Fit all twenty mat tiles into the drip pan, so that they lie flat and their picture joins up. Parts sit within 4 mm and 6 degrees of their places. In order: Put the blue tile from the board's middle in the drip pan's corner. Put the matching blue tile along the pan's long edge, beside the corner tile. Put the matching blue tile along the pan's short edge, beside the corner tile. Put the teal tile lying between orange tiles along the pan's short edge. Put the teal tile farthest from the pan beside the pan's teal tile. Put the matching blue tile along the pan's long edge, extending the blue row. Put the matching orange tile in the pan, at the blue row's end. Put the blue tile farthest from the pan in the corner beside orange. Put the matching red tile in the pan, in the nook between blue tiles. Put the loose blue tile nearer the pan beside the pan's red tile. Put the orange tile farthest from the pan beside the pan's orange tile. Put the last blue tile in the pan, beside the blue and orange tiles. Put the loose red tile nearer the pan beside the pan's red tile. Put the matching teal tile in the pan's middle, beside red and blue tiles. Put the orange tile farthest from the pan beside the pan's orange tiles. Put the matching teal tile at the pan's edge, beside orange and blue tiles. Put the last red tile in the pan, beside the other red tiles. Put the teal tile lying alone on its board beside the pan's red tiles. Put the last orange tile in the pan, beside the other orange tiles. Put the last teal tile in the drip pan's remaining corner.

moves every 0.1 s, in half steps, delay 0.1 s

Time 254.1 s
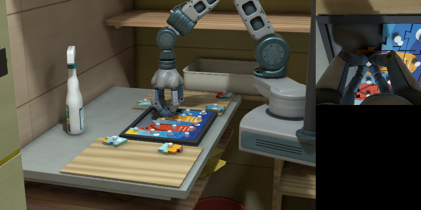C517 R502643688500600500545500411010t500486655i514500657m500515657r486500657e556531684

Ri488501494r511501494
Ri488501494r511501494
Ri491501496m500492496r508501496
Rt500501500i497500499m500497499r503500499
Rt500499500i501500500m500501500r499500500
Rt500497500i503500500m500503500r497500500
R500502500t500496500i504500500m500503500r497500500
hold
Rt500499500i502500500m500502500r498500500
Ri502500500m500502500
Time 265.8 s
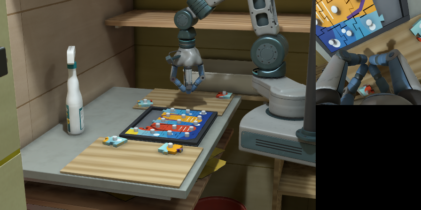C517 R523630718503600509505491599015t500482656i517500655m500516655r484500655e573524687

R586500577518574506500e544498508
R583500576518572506500
R584500578518572508500
R581500575519570509500
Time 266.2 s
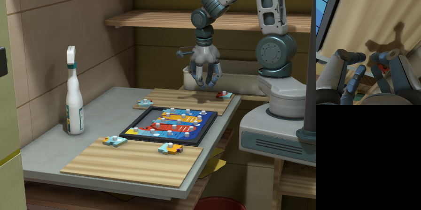C517 R541630735506598518555482581023t500479657i521500657m500521658r479500657e582524688

R576500568517564510500
R565500558515554509500
R545504540511538506500
R527504523508522503500
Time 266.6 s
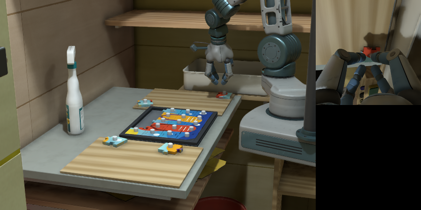C517 R555630749509596526585480548023t500479657i521500657m500521658r479500657e587524690

hold
R503500503
R500500500500500500500
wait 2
R503518501
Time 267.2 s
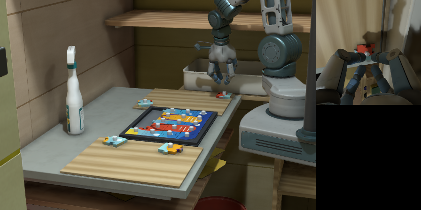C517 R558631751509596527589480541023t500479657i521500657m500521658r479500657e588524690

R504536505
R506546510
R505544513
R504534509
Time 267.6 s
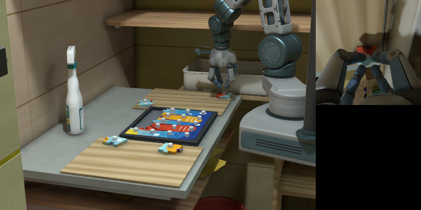C517 R558637752510596527589479542023t500479657i521500657m500521658r479500657e585525694

R502524506
R502514504
R501508502
hold
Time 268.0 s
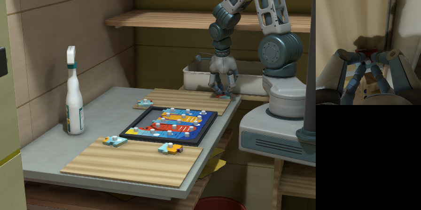C517 R559642753509596527589480542023t500480657i521500657m500521658r479500657e581526698

hold
Rt500504501i496500501m500494500r504500501
hold
Rt500504500i495500500m500494500r504500500
Rt500499500i494500500m500494500r505500500
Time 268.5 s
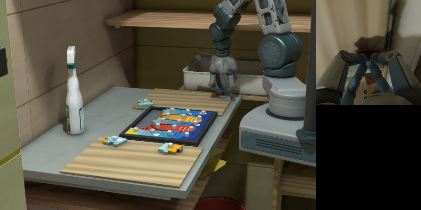C517 R559642753509596527589480542015t500483658i518500658m500517658r483500658e582526698

Ri494500500m500494500r505500500
Ri494500499m500500499r502500500
Ri494500500r499500500
Rt500501499i497500498m500495498r503500498
Rt500504498i493500496m500489496r508500496
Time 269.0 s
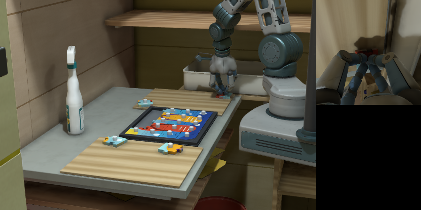C517 R559642753509596527589480542014t500483657i512500659m500515658r485500658e581526698

Rm500490497
Rr508500497
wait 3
R500500500
hold
hold
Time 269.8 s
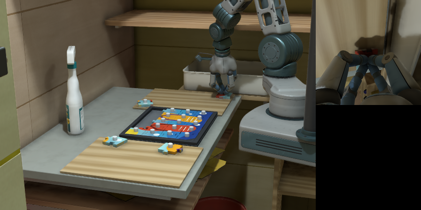C517 R559642754509596527589479542007t500486656i512500657m500512658r486500658e581526698

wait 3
R500498500t500499500i496500497m500495497r505500497
R500488500t500496501i502500499m500502498r499500498
R500474500t500493501i509500500m500508499r494500499
R498460494t500494502i510500501m500509501r492500501
R495456489m500507501
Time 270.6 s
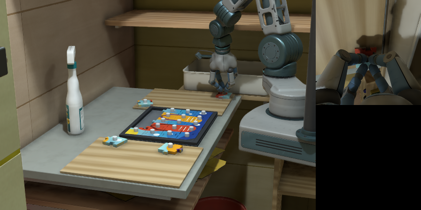C517 R559639753509596527589480542016t500481657i516500657m500516657r483500656e583526696

R494462485
R496472484
R498486490498502501500r499500500
hold
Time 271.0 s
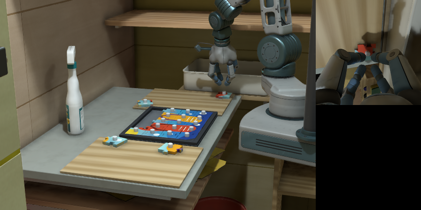C517 R558631750509596527589480542024t500479658i521500658m500521658r479500657e587524690

R501500502
hold
hold
R500514506500502500500
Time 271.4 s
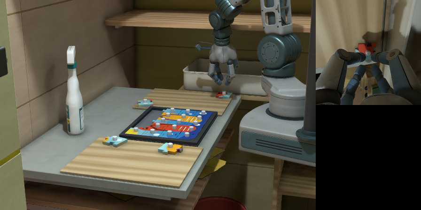C517 R558631750509596527589480541024t500479658i521500658m500521658r479500657e587524690

R503530512501504502500
R504542514
R505544513
R504536509
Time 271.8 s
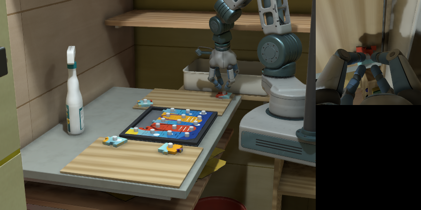C517 R559638753509596526590481539024t500479658i521500658m500521658r479500657e585525694

R503524507
R502512504
R501506502
R500504500
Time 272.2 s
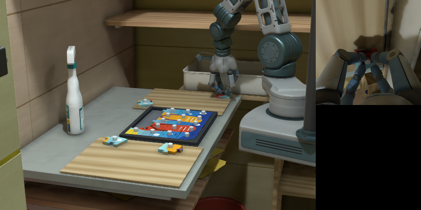C517 R559642754509596527590481539023t500479658i521500658m500521658r479500657e582526698

Rt500499500
hold
Rt500505500i495500500m500495500r504500501
Rt500504500
Rt500505500i495500500m500495500r504500500
Rt500499500i494500500m500494500r505500500
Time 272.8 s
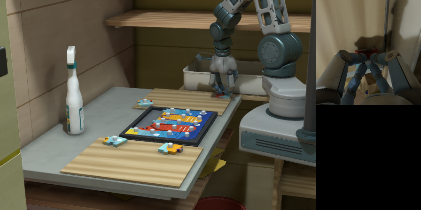C517 R559642754508596527590481540016t500482658i518500658m500517658r483500658e582526698

Ri495500500m500494500r505500500
Ri494500500m500499500r499500500
Ri494500500r499500500
Rt500503499i496500498m500494497r505500498
Rt500505498i494500496m500491496r509500497
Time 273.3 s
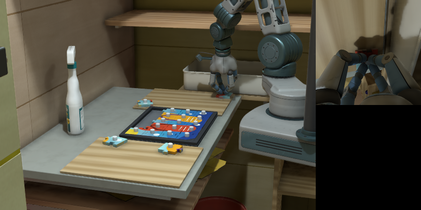C517 R559642754508596527590481539014t500482657i512500659m500515658r484500658e582526698

R498502496
R496502491496500502500t500502499
R492500482492500501500
R493500483492500501500
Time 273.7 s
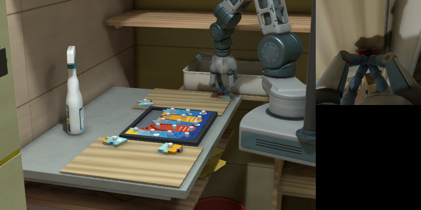C517 R559642753508596526590482539008t500486656i512500658m500513658r486500658e582526698

hold
hold
R500500500
R500498500t500499500i496500497m500495497r505500497
R500486500t500496501i502500499m500502499r499500499
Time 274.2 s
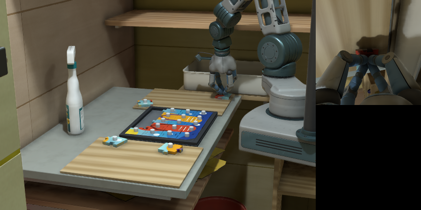C517 R558642751508597523590483540008t500486656i512500658m500513658r486500658e582526698

R500472500t500493502i508500500m500507500r494500500
R498460494i509500501m500509501r492500500
R496456491502500499500
R495462489504500498500
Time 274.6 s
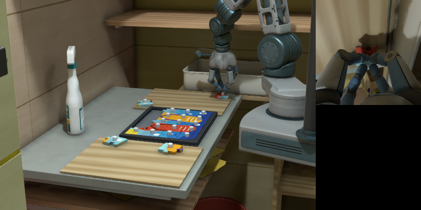C517 R558637751508597523590483540019t500480657i518500657m500518657r482500657e584525694

R497472488i501500500
R497484493
hold
R500500500
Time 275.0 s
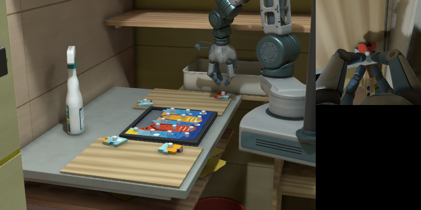C517 R557631749508597524590482540023t500479658i521500658m500521658r478500657e587523689

hold
hold
R500518504501506502500
R501534508502512504500
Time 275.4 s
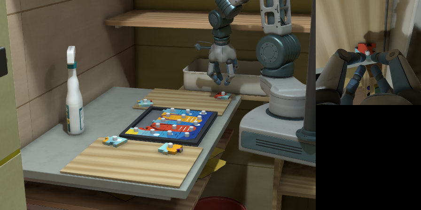C517 R557631749508597524590482539023t500479658i521500658m500521658r478500657e587523689

R502544510501510502500
R502544510
R504534509
R503524507
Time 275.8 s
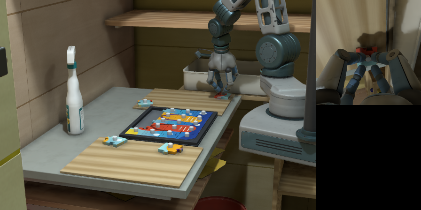C517 R558640751509597524592483534023t500479658i521500658m500521658r478500657e582525695

R502514504
R501508502
hold
Rt500499500
Rt500504500i494500500m500494500r503500501
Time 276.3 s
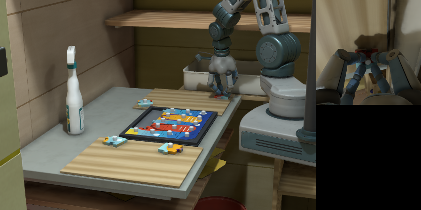C517 R558642752508597524592483534023t500479657i521500658m500521658r479500657e581526697

hold
Rt500504501i494500500m500494500r504500501
Rt500499500i494500499m500494499r504500500
Ri494500500m500494500r505500500
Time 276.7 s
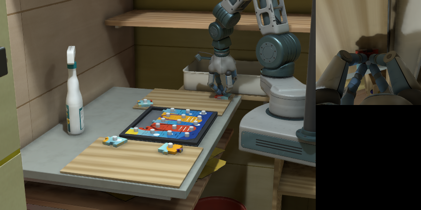C517 R558642751508597524592484535014t500483658i515500658m500516658r483500657e581526697

Ri494500500m500499500r505500500
Rt500501500i498500499m500498499r501500500
Rt500505498i494500496m500493496r505500497
Rr506500496
hold
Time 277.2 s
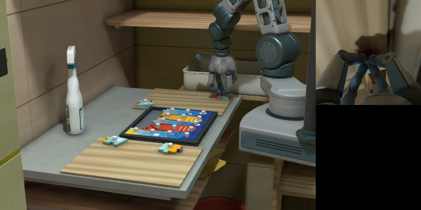C517 R558642752508597524592483534012t500483657i513500658m500513658r486500658e581526697

R500502500
Ri494500497
hold
R498502496498500501500
R495502489496500502500
R492502475491500504500
R487502462484500504500
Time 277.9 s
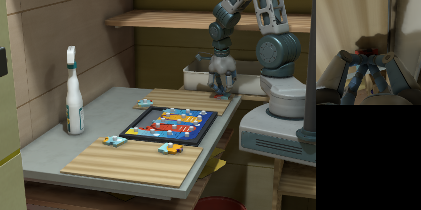C517 R558643751508597524593484534009t500485656i513500658m500513657r486500657e581526697

R485502452479500507500
R482502447475500508500
R482502447475500508500
R483504455479500507500
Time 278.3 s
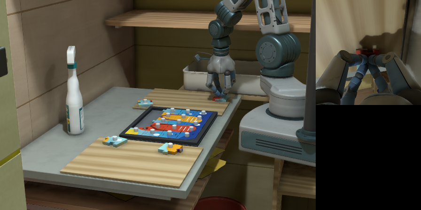C517 R555642742504599511593492536009t500485656i513500657m500513657r486500657e583525696

R489504468484500504500
R493504479491498504500
R497504488
R499504492496500502500
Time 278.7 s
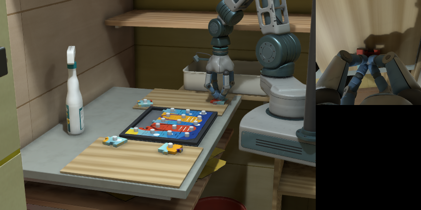C517 R552642735500600501593499536008t500485656i513500657m500513657r486500657e583525696

hold
hold
R499502498r505500498
R498498496t500499500i497500498m500498498r502500498
Rt500495502i504500500m500504500r496500500
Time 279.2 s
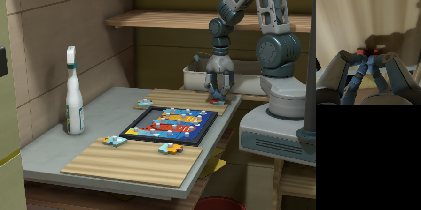C517 R552642735500600500593500536008t500485656i513500657m500513657r486500657e584525696

Rt500493502i508500500m500508500r493500501
Ri509500500m500509500r493500501
Ri506500500m500506500
hold
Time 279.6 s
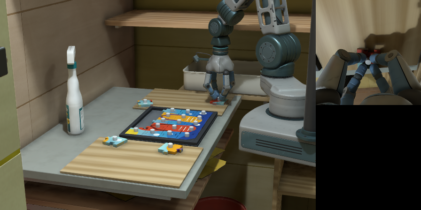C517 R552642734500600500593500536021t500479657i519500657m500519657r481500657e584525695

hold
hold
R500504500500504500500
R500508500500508500500
R500508500
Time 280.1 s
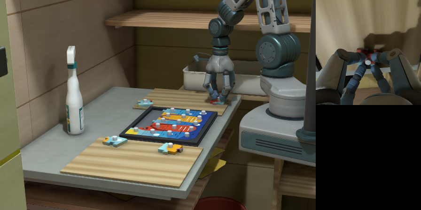C517 R552643734500600500594500535024t500479658i522500657m500522657r479500657e583525696

hold
R502502499
Rt500505500i496500500m500496500r505500500
hold
Rt500505500i496500500m500496500r505500500
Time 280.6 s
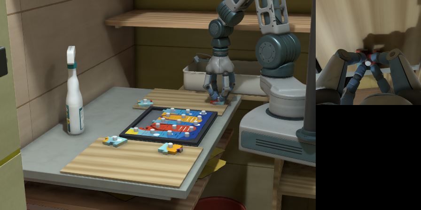C517 R552643734500600500594500533020t500481658i520500657m500520657r481500657e583525696

Ri496500500m500496500r505500500
Rt500499500i496500500m500496500r505500500
Ri496500500m500496500r501500500
Ri498500500m500496500r499500500
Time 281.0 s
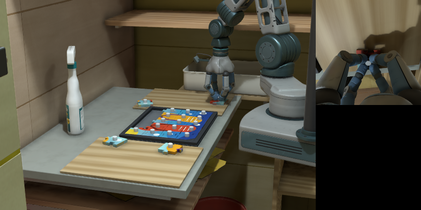C517 R552643734500600500594500533013t500483657i516500658m500515657r485500658e583525696

Rt500501500m500499500r502500500
R500502500t500504498i495500497m500496497r507500497
Rt500507497i490500495m500491495r512500495
Rt500508496i488500493m500489494r514500493
hold
Rt500506497i488500494
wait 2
R500496500
R500492500
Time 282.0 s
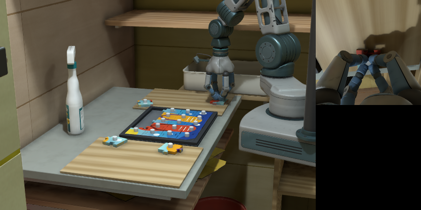C517 R552643734500600500594500533009t500485656i515500657m500514657r487500657e583525696

R500482500
R500474500
R494470496500494500500
R486470488500484500500e516496482
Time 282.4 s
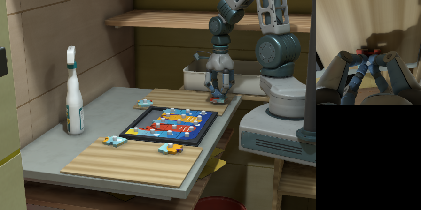C517 R552640734500600500594500533009t500485656i514500657m500514657r487500657e585524694

R470472475500464500500
R459476463500446500500
R444486449499432498500
R438494444499422498500
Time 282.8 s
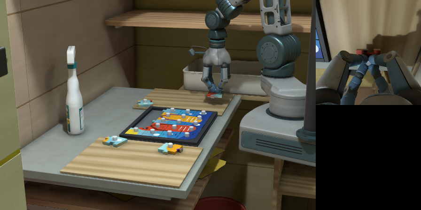C517 R547634730500600500584500554009t500485656i514500657m500514657r487500657e587524690

R434500441500418500500
R434500441500418500500
R434500441498418501500
R434500441498418501500
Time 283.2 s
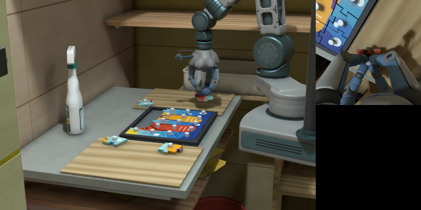C517 R534634717500600501541499591009t500485656i514500657m500514657r487500657e582523687

R434500441498418501500
R434500441500416500500
R434500441500416500500
R435500442499418503500
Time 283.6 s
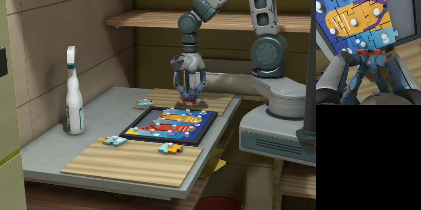C517 R520634704501600500482500598009t500485656i514500657m500514657r487500657e574524685

R435500442499418503500
R435500442498418501500
R433500439500418500500
R434500441500418500500
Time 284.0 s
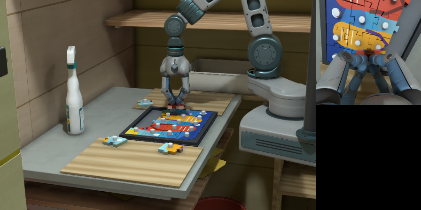C517 R507634692500600500430500571009t500485656i514500657m500514657r487500657e564525683

R434498441500416500500
R435500442501416502500
R434500441501418502500e451518481
R437502442498420501500
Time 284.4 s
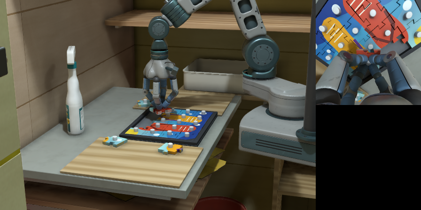C517 R493634679500600500402500518009t500485656i514500657m500514657r487500657e553528678

R442504448498426501500
R449508456500436500500
R465512469501456502500i488501494m501490495r513501493
R482514482501474502500
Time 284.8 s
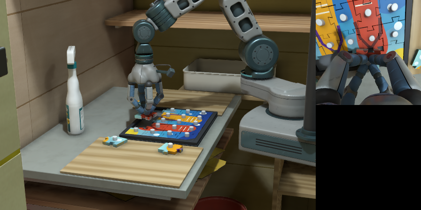C517 R481635668501600500406500466009t500485656i514500657m500514657r487500657e543532674

R493508494
hold
R500500500i488501494m501490495r513501493
R500500500500500500500i488501494m501490495r513501493
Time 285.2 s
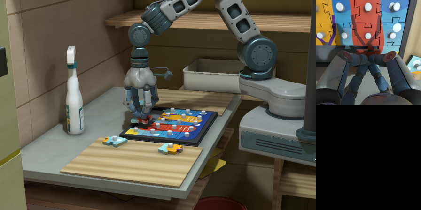C517 R479636666500600500411500455009t500485656i514500657m500513657r487500657e540533672

R500500500i488501494m501490495r513501493
Ri488501494m501490495r513501493
R500506500t500505498i488501494m501490495r513501493
R500518500i488501494m501490495r513501493
R500524500i488502494m501490495r513502493
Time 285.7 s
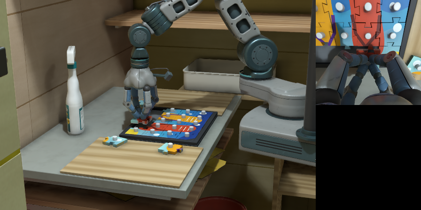C517 R479637666500600500411500455009t500485657i514500657m500513657r487500657e540533672

R500520500i488502494m501490495r513502493
R500514500i488502494m501490495r513502493
R500512500i488502494m501490495r513502493
R500512500i488502494m501490495r513502493
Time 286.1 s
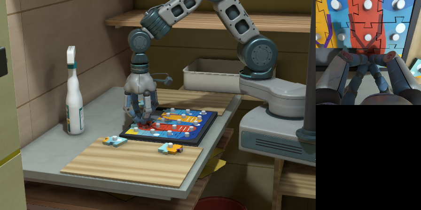C517 R479641666500600500411500455009t500485657i514500657m500513657r487500657e538534672

R500512500i488502494m501490495r513502493
R502508499i488502494m501490495r513502493
Ri488502494m501490495r513502493
Ri488502494m501490495r513502493
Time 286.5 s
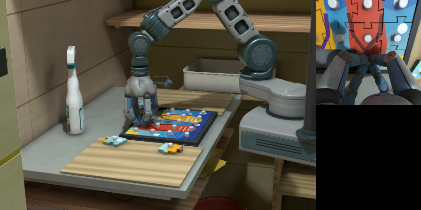C517 R479643665500600500411500455009t500485657i514500657m500513657r487500657e536535672

Ri488502494m501490495r513502493
Ri488502494m501490495r513502493
Rt500504498i491501495m501493496r510501495
Rt500501500i497500499m500498499r503500499
Rt500499500i501500500m500501500r499500500
Rt500497500i503500500m500503500r497500500
Rt500495500i505500500m500505500r495500500
Rt500496500m500504500
Rt500498500i503500500
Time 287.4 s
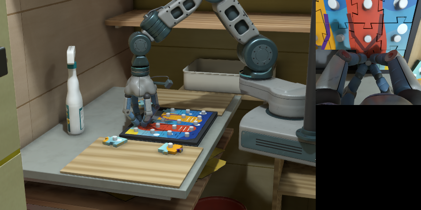C517 R479643665500600500411500455018t500481657i518500657m500518657r483500657e537535672

Rr497500500
R498498501
R498488501
R501472502500498500500m500501500r498500500
R502458510t500499500i501500500
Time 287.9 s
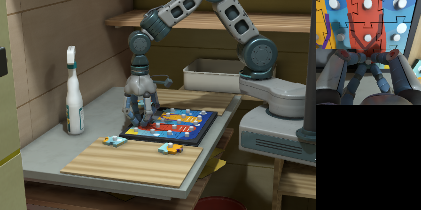C517 R479642666500600500411500455020t500480657i520500657m500519657r480500657e537535672

R502452525500496500500m500502500
R501456556500490500500
R504464583500484500500
R506478608499482498500
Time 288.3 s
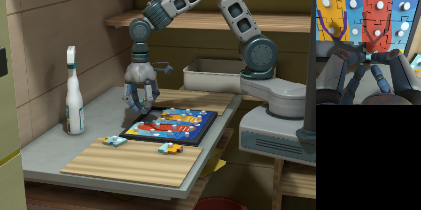C517 R479633673500600500413500450023t500479657i521500657m500521657r479500657e542532675

R507490622499480498500
R506498630500478500500
R507500631501476502500
R506500630501476502500
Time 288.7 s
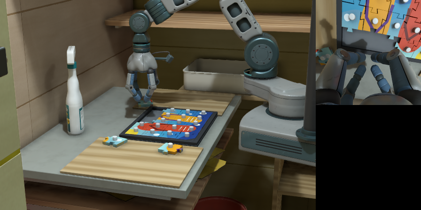C517 R480630699500600499422500438023t500479657i521500657m500521657r479500657e544533685

R506502625502478499500
R506502614502480499500
R506502597500482500500
R504504568501488502500
